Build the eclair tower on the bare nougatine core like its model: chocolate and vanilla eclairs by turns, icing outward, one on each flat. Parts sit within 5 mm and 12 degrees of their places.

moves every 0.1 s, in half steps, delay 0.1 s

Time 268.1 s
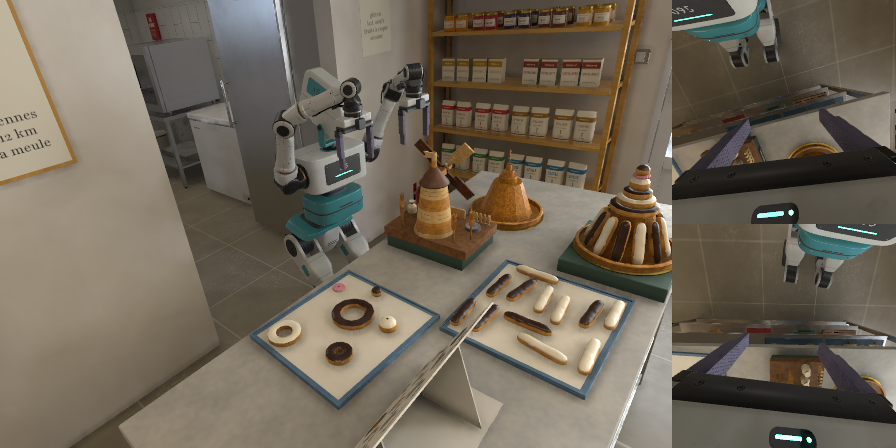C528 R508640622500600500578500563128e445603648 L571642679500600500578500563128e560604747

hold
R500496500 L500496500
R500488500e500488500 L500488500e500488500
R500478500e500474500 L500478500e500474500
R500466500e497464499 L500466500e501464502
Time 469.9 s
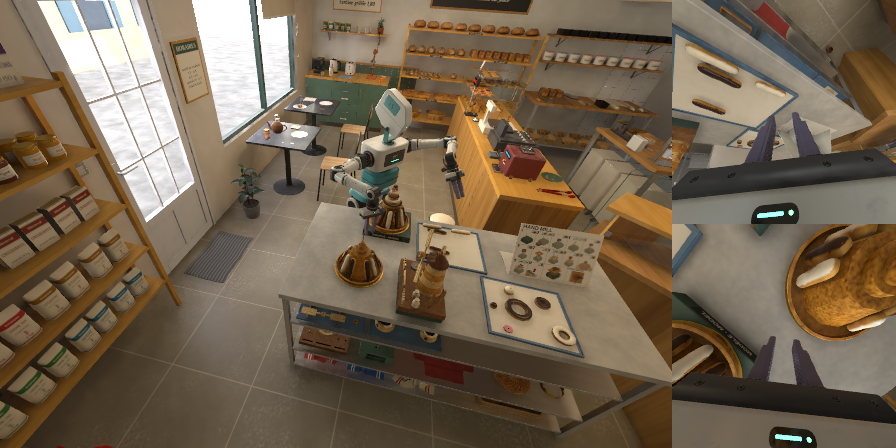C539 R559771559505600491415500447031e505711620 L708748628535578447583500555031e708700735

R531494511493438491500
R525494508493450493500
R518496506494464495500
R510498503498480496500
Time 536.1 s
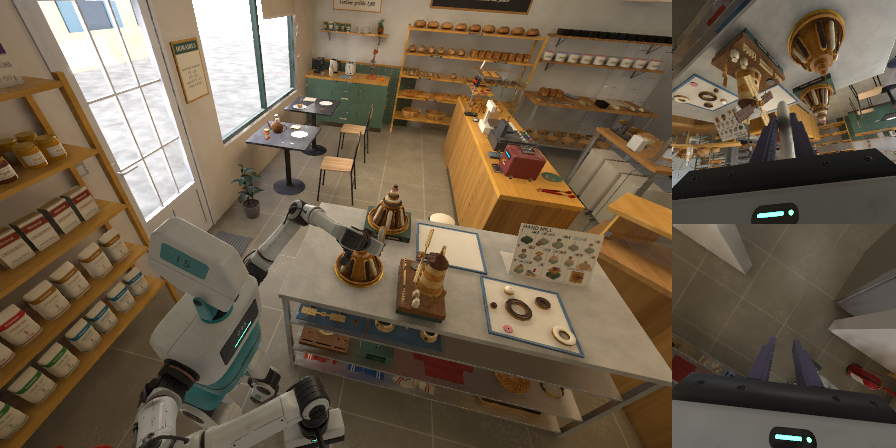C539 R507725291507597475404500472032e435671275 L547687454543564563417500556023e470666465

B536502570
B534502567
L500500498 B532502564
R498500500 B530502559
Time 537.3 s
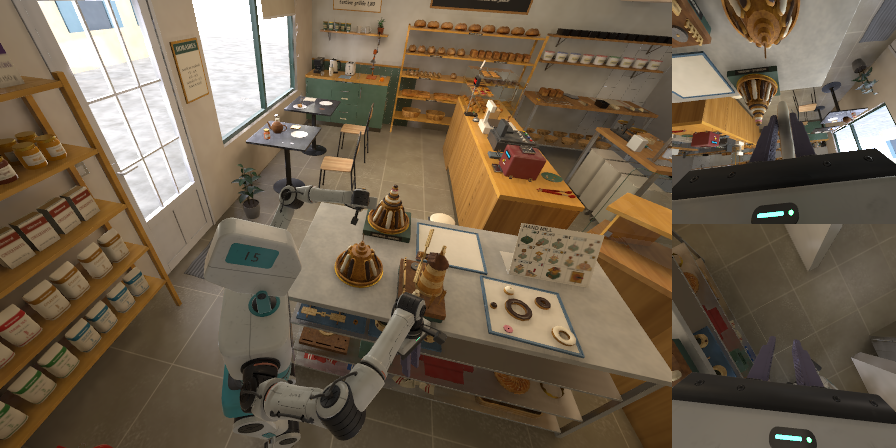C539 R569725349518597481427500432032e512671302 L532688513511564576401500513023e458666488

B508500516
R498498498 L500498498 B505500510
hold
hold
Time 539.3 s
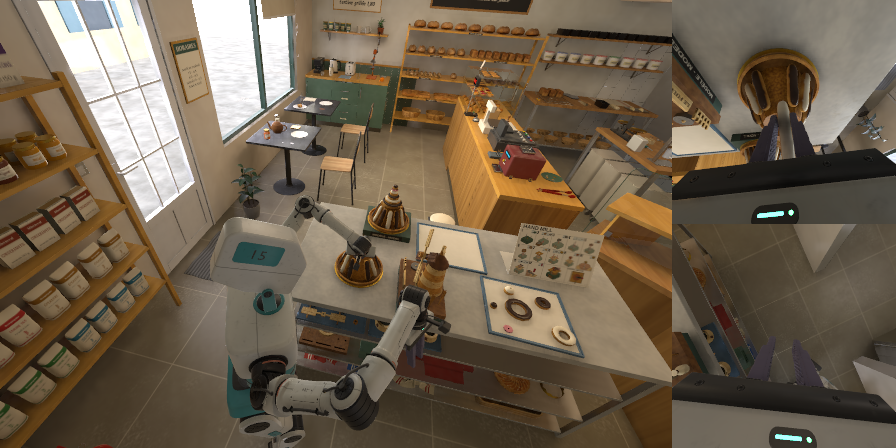C539 R572725353518597482429500430032e516671305 L538761491506583555401500511023e474686496

L512600481492500501500
L509578495496500500500
L506556505
L504528504
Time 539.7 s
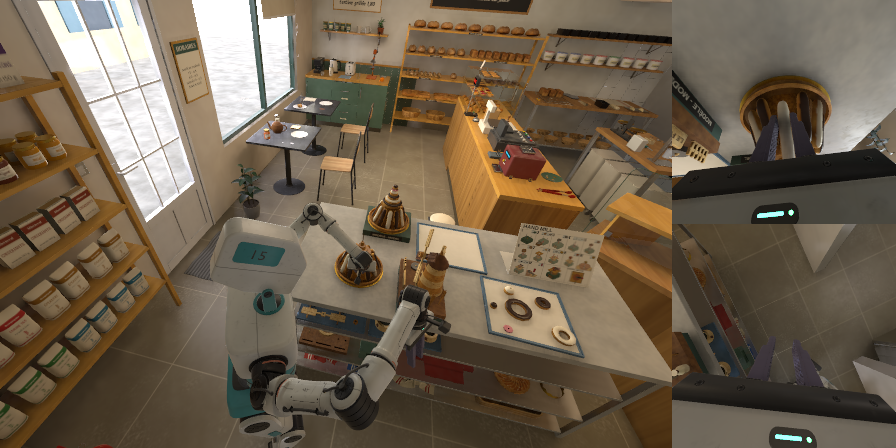C539 R572725353518597482429500430032e516671305 L540778489506585552401500511023e479694496

L500510502498500500500
hold
L500498500
hold
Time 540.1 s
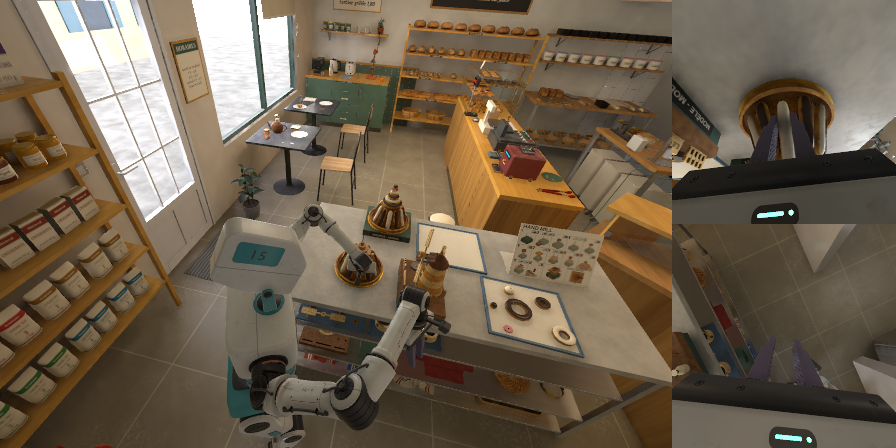C539 R572725353518597482429500430032e516671305 L540780489506586551401500511023e479695497

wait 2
L502516504501500494500
L503532508499498490500
L501536510499498492500
L501532506e499532514
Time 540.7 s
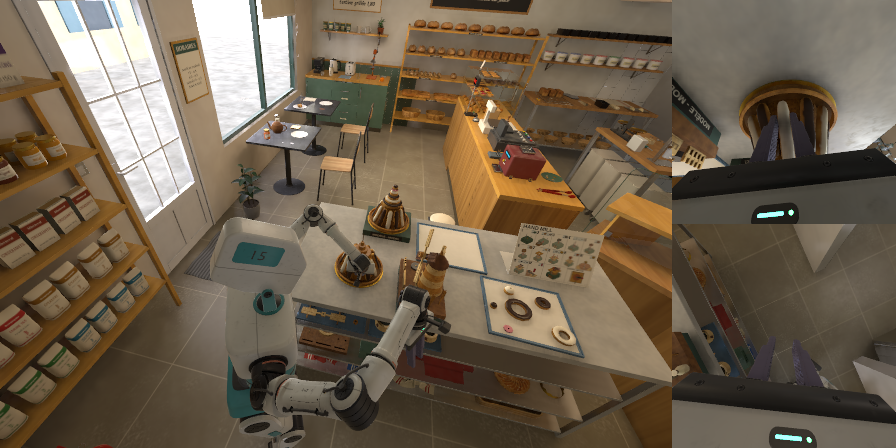C539 R572725353518597482429500430032e516671305 L540784491509586551401505510023e479698498

L502522502
L500512502500500500510
L500504502500500500509
hold
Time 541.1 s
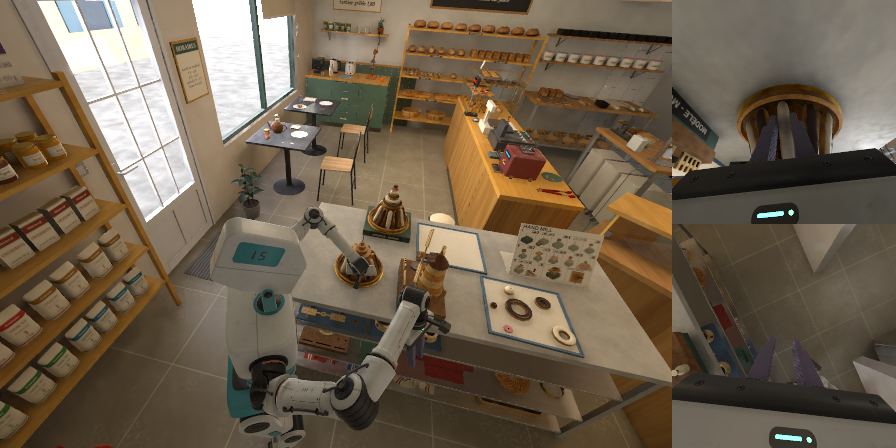C539 R572725353518597482429500430032e516671305 L540788491510586551401506510023e479701500

hold
hold
hold
hold
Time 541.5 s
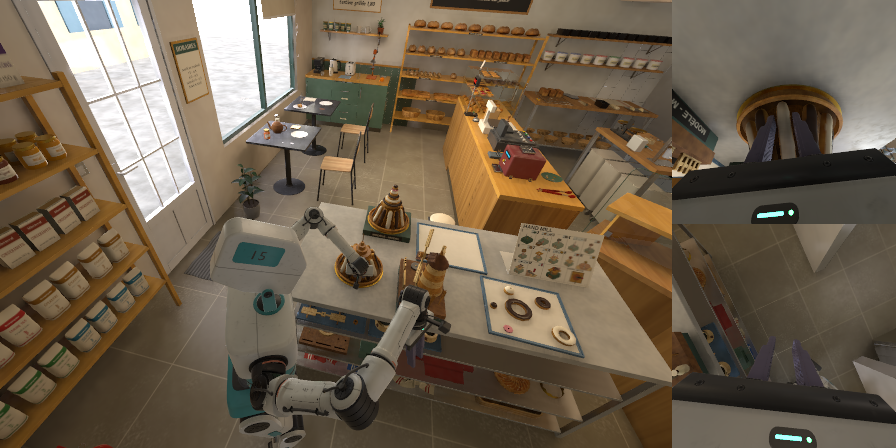C539 R572725353518597482429500430032e516671305 L540788491510586551401505510032e479701500

hold
L499486490
L496470480
L495450467500500502500
L496436457500498504500
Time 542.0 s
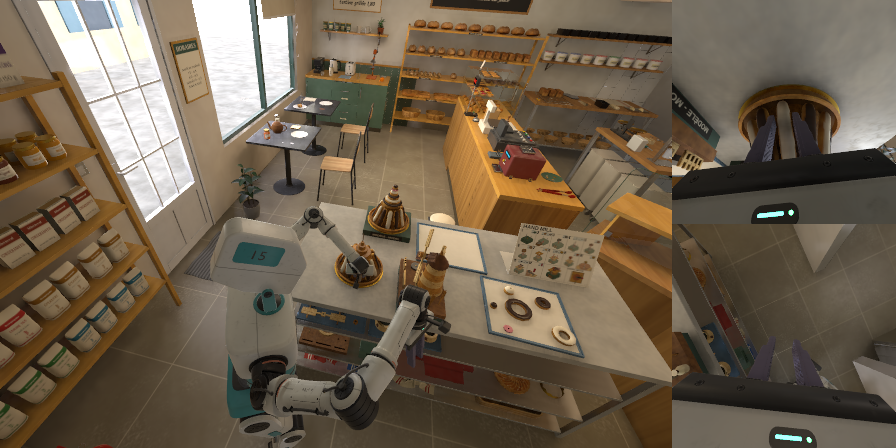C539 R572725353518597482429500430032e516671305 L540784489509586551401505510032e479698499

L498424440501490506500
L501414428501480508500
L502412420499474506500
L500414418500470502500e535458427
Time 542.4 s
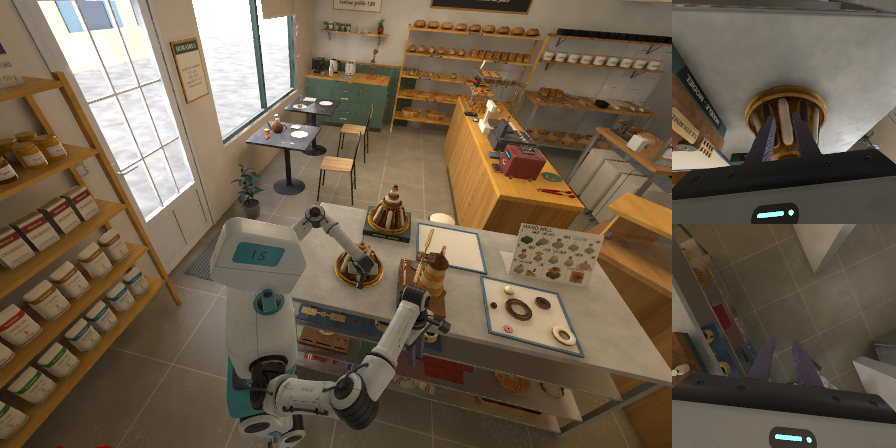C539 R572725353518597482429500430032e516671305 L539766475501586551400501500032e486691488

L499420424500470502500e526446420
L498424432500474500500e514442419
L499438444500480500500e507452430
L500454458500486500500e505472450
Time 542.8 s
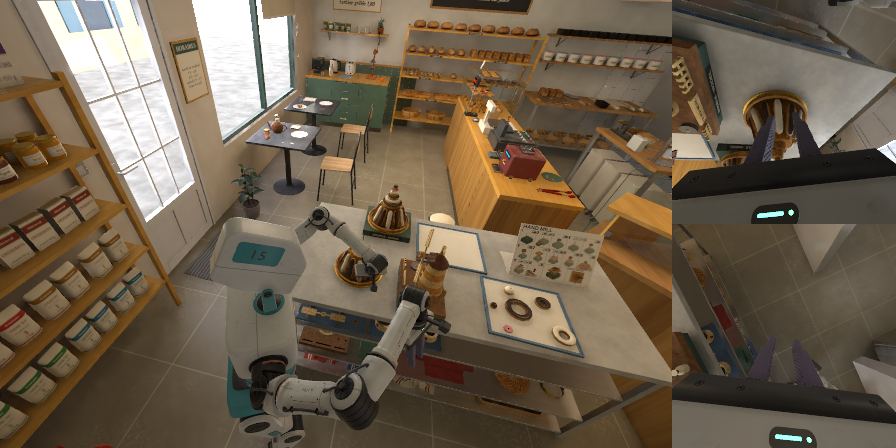C539 R572725353518597482429500430032e516671305 L539749459490586550402500479032e489679471

L500474478500492500500
hold
hold
hold
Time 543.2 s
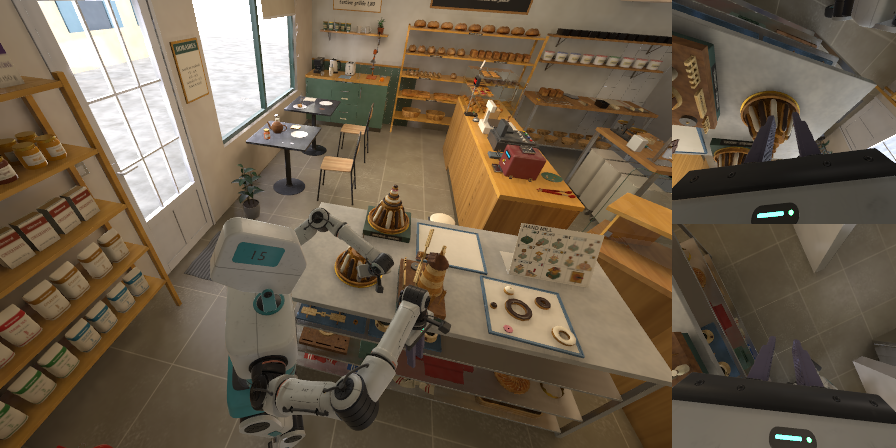C539 R572725353518597482429500430032e516671305 L539744454487586550403500474032e490678468

hold
hold
B500500496
B502500486
B504500472
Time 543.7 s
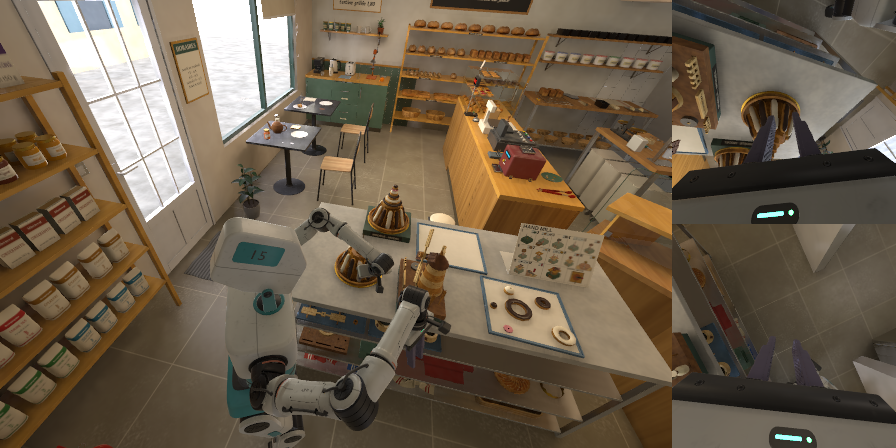C539 R572725351518597481428500431032e515671304 L540744453488586550403500476032e491678467

L502500498 B506500458
R500502496 L502500496 B507500446
R498500496 B508499436
L500500498 B509499430
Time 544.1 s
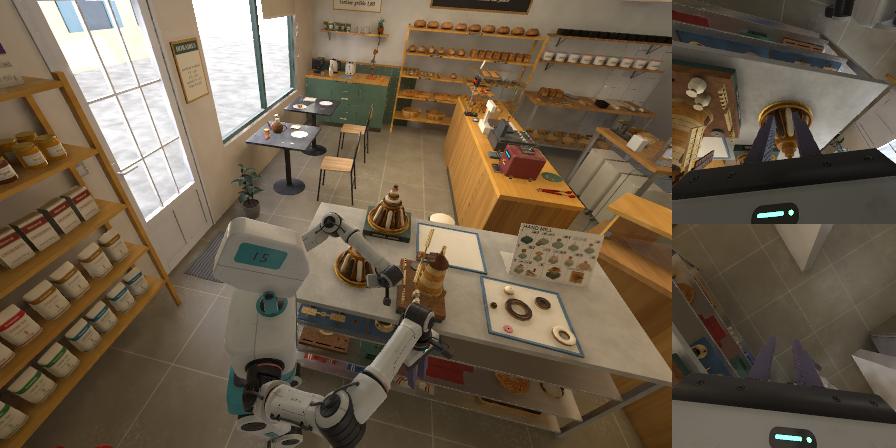C539 R568725330515597479418500443032e505671292 L553745436496586551400500492032e507678457

B509499428
B509500429
L500500500 B509500433
B508500439
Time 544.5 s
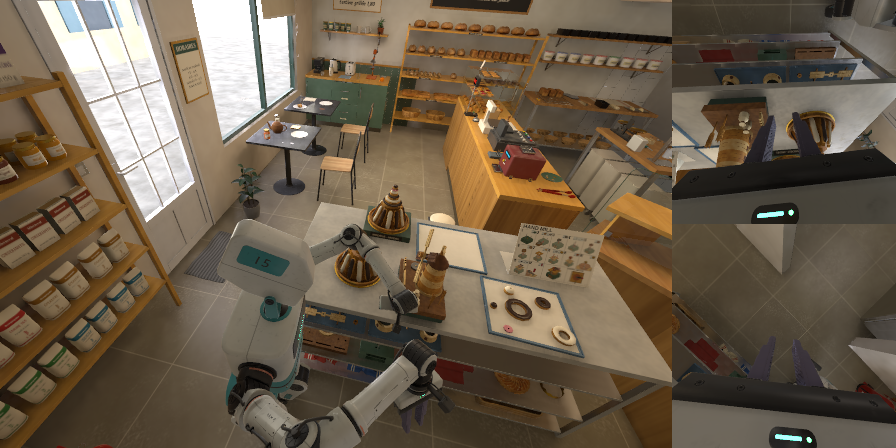C539 R558725303510597476408500462032e488671280 L566744409507586551401500513032e526678440

B506499449
R500500500 L500500502 B505499462
B503500476
R502500502 B502500490
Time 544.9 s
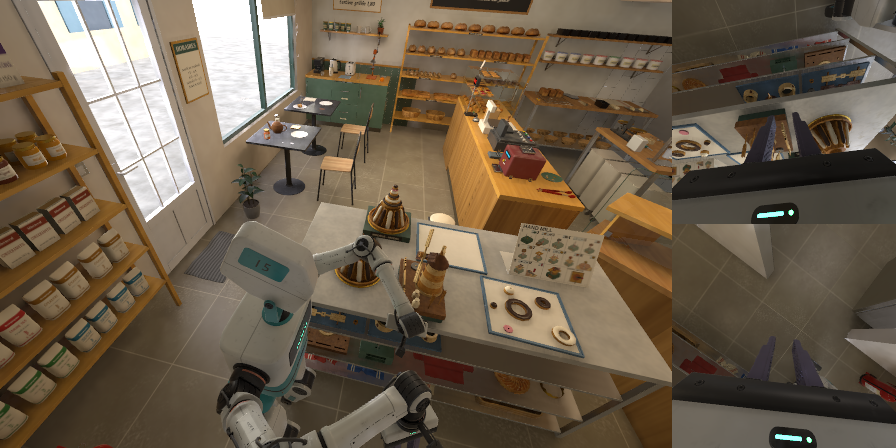C539 R550725289507597475404500473032e478671274 L571745393513586550403500525032e534678429

R502500504 L500500504 B503500499
B507500502
R502500500 B512500501
B517500501
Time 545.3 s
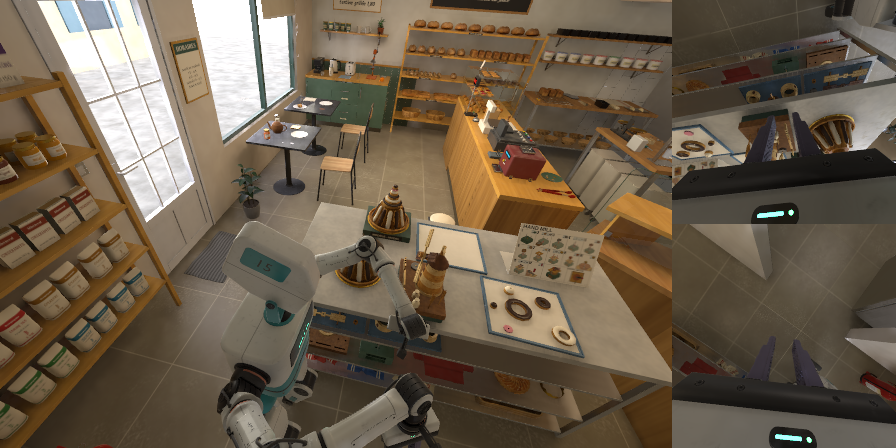C539 R553725289507597475404500474032e481671274 L573744393513586550403500525032e537678429

B522500502
B528500502
B532500502
B537500503
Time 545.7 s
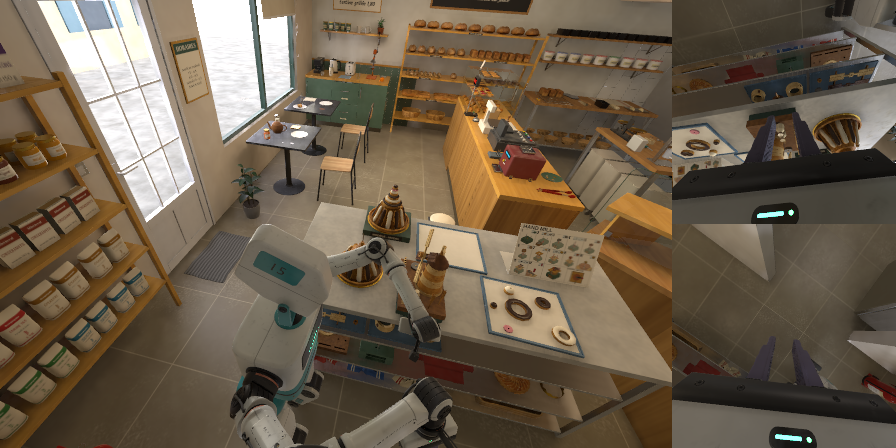C539 R564725286507597475404500473032e493671271 L585744391513586550403500525032e548678426

B541500504
B545500504
B549500504
B553501504
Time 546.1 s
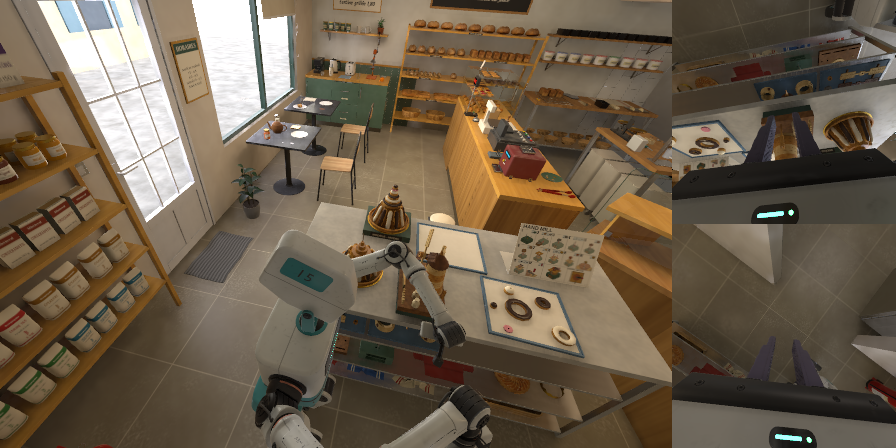C539 R584725283508597475404500472032e513671267 L603744387512586550403500524032e566678423

B556501504
B559500505
B562500505
B565500505
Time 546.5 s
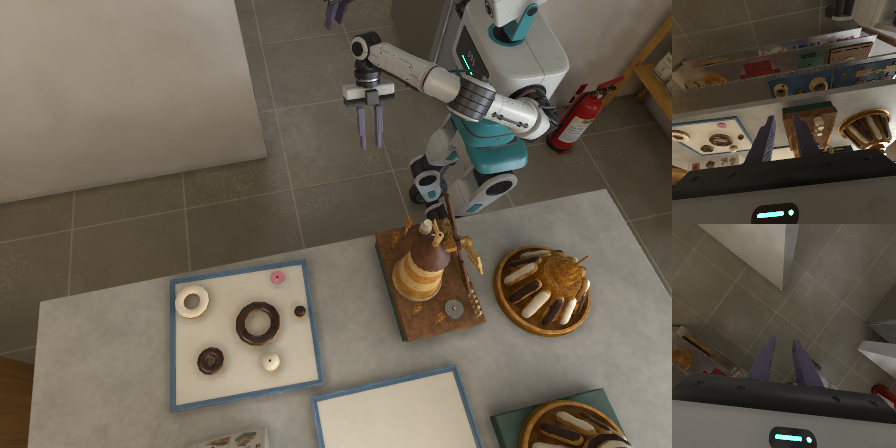C564 R497727531483597519575500566032e555673576 L524746428510586450598500520032e573679412

B567500505
B569500506
B571501506
B573501506
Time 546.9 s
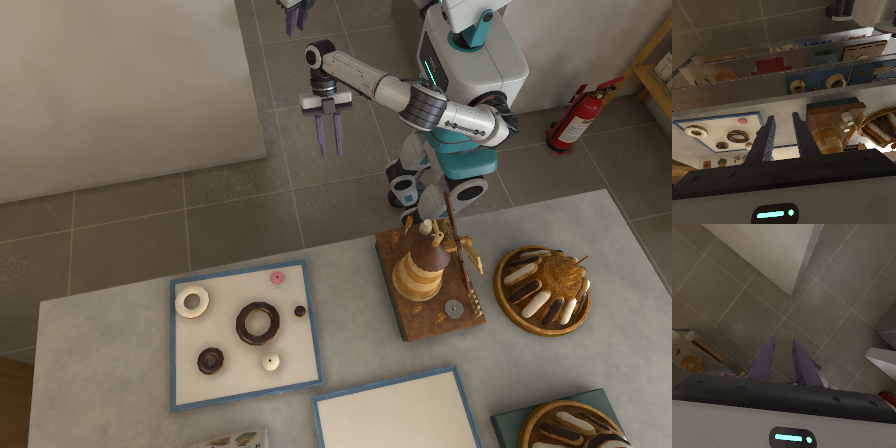C564 R467727522482597519574500568032e524673568 L496746420511586450598500522032e545680405

B573500506
B574500506
L500500500 B574500506
B574501506
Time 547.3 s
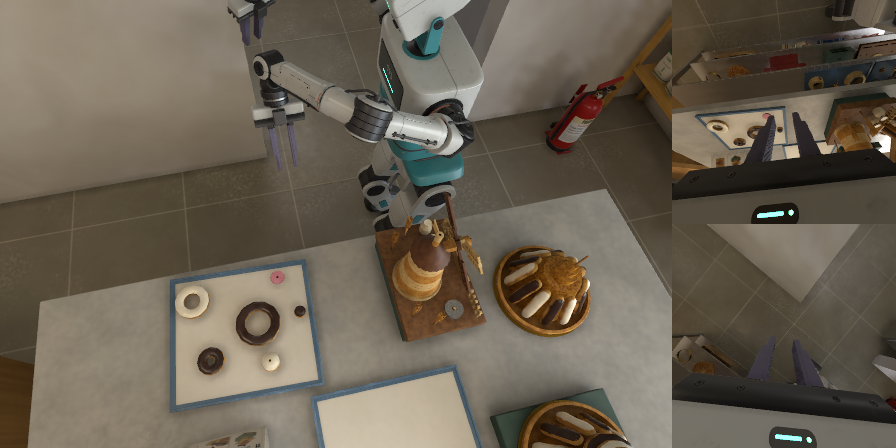C564 R435727513482597519573500569032e491673560 L466746411512586450597500523032e515680396

B574501506
B573500506
B572500506
B570500506
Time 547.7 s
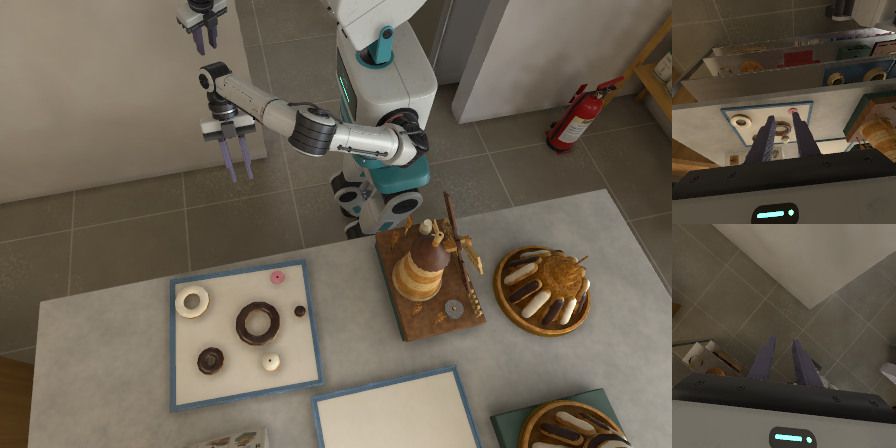C564 R403727502482597518571500570032e459673550 L436746401513586450597500525032e485680387

B569501505
B567501505
B564500505
B561500505
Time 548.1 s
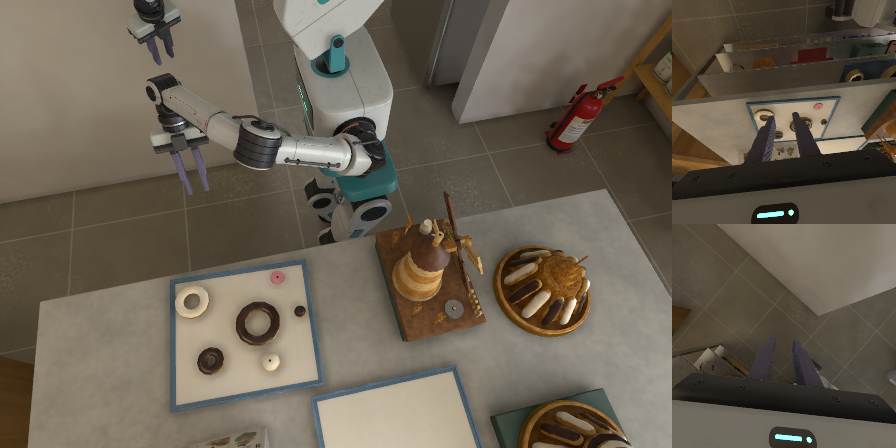C564 R374727492482597518570500571032e429673541 L408746391514586451596500527032e458680379

B558500505
B555500505
B551500504
B548500504
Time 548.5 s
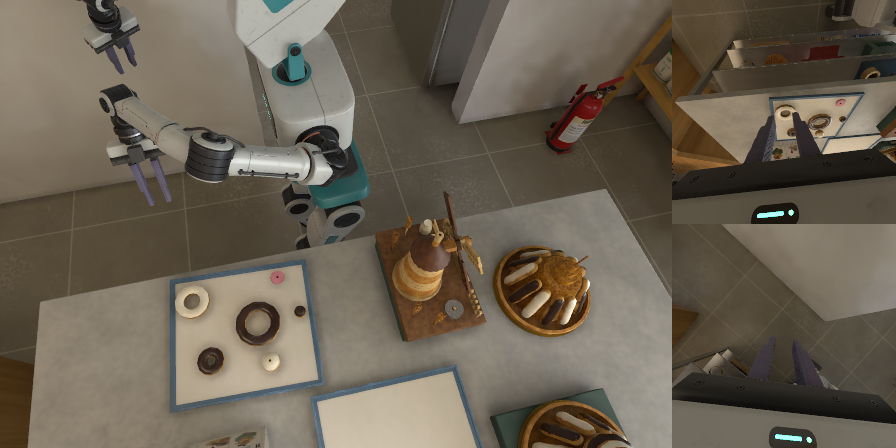C564 R350727484481597518569500572032e404673533 L386746383515586451596500528032e436680371

B544500503
B539500503
B535501503
B530501503
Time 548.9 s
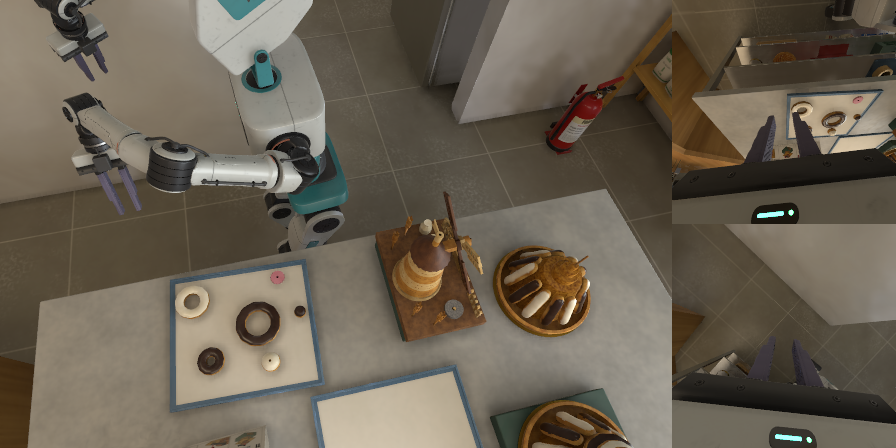C564 R333727477481597518568500573032e387673527 L370746377515586451596500529032e420680366

B526500502
B521499501
B516500501
B510500501
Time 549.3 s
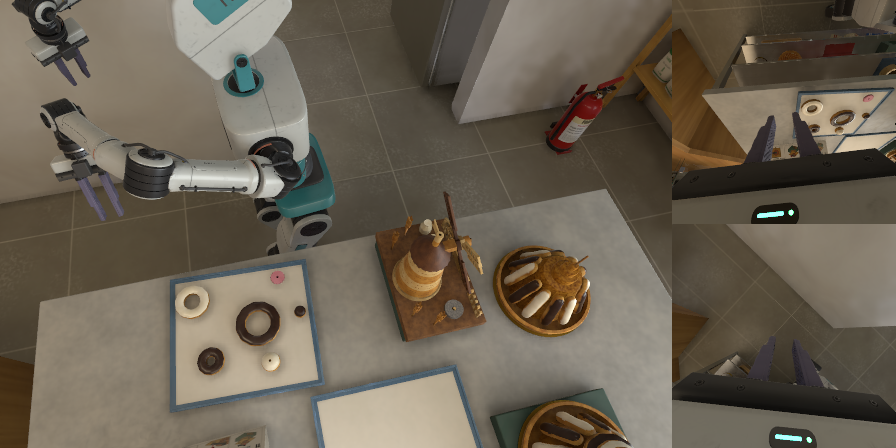C564 R324727474481597518568500573032e377673524 L361746374515586451596500530032e411680363

B505500501
B501500502
B500500507
B500500514
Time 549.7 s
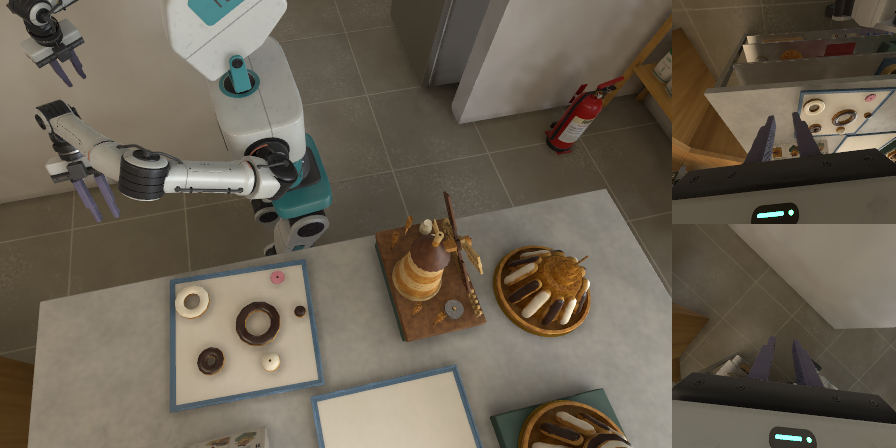C564 R323727472481597517567500574032e375673523 L361746373516586451595500531032e411680362

B500500522
R499500497 L501500498 B500500530
B500500537
R501500498 L501500498 B501500544
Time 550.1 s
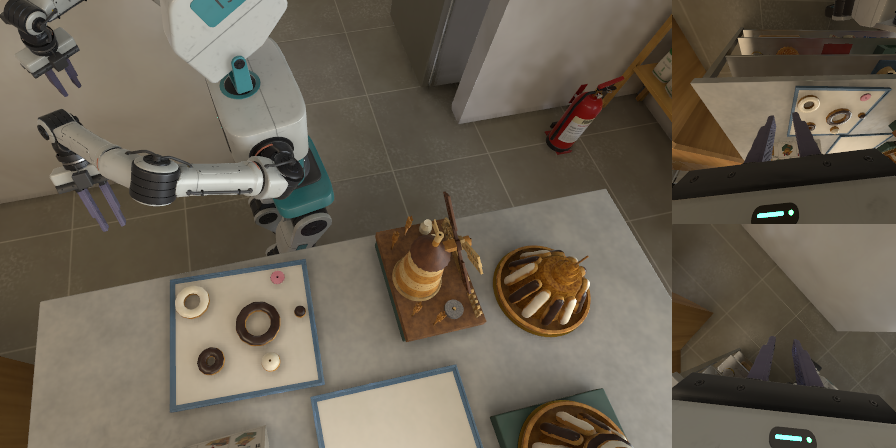C564 R321727460479597516561500579032e370673515 L368746364520586453592500539032e419679358

B501500550
B500500556
R501500498 B500500561
L503498499 B500500566
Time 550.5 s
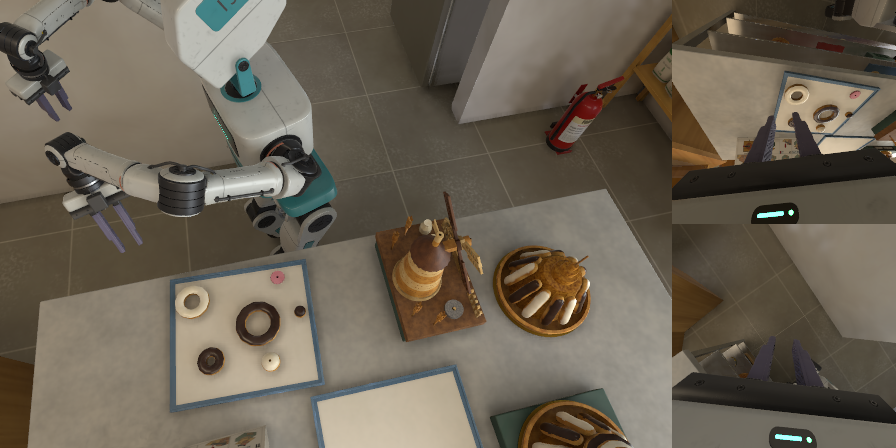C564 R322727436477597512547500588032e360673499 L384746350527586457585500553032e435680352

B500500571
B500500575
B500500578
R501500498 L502500501 B500500580
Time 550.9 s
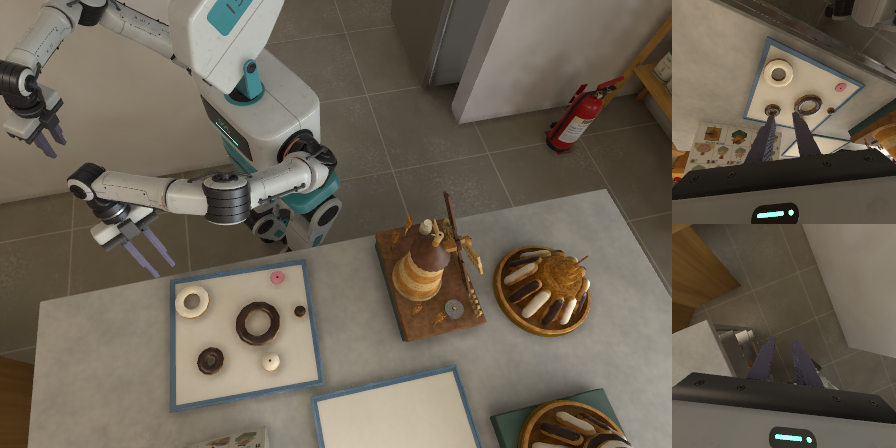C564 R329727405475597507526500597032e352673474 L409746335536586464570500571032e458679348

B500500582
B500500583
L500500500 B500500583
B500500582
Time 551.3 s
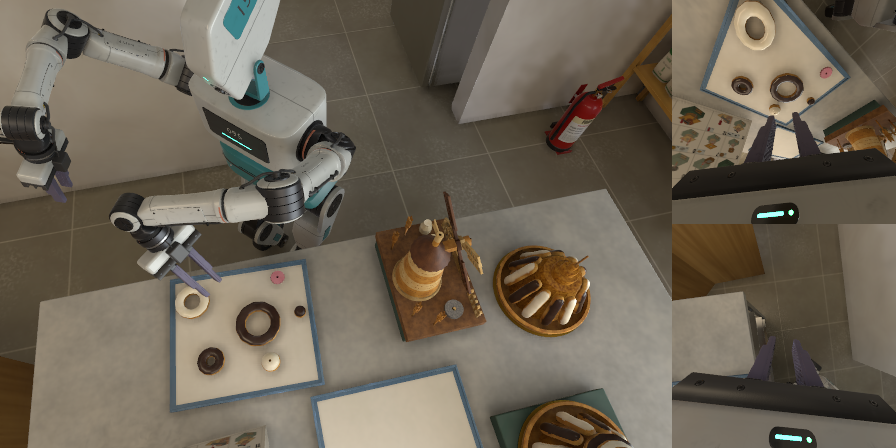C564 R345727373474597500501500600032e350673446 L440746325544586474550500586032e484679351

B500500581
B500500580
B500500577
B500500574
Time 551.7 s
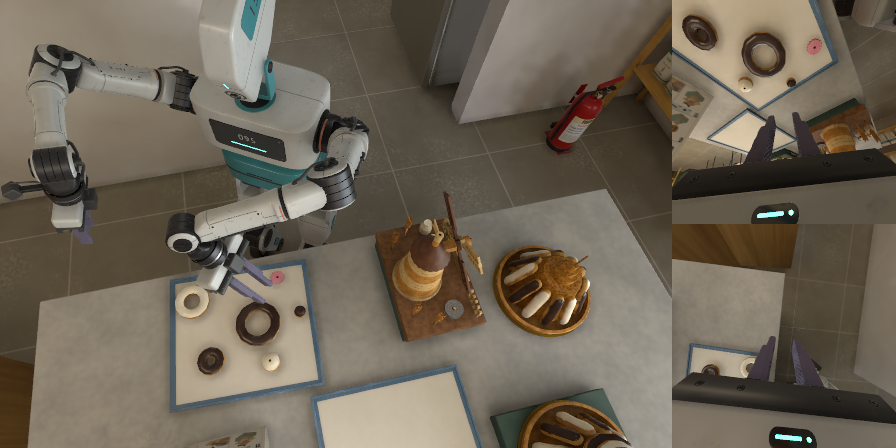C564 R367727347475597494476500597032e354673419 L471746324549586486528500596032e508679359

B500500570
B500500565
R497500501 B500500560
B500500555
